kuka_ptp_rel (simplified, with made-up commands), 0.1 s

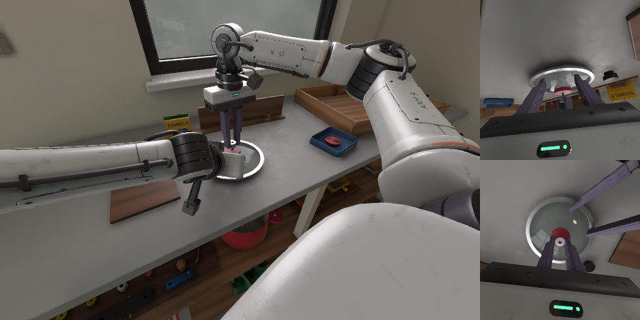R joints 112 57 -102 89 -78 97 -140, 486 -354 72, 0 0 -100, 16 99 0, 23. L joints 107 -15 -106 85 66 -42 66, 441 -293 37, 43 -58 -69, 81 59 0, 70. Torso joints 257. Camera 131 -57 377, 57 -53 -63, -68 -73 0

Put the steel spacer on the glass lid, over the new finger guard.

R: PTP_REL {A1 -0.40, A2 0.15, A3 -0.06, A4 0.22, A5 -0.23, A6 -0.41, A7 0.03}
R: GRIP(16.9)
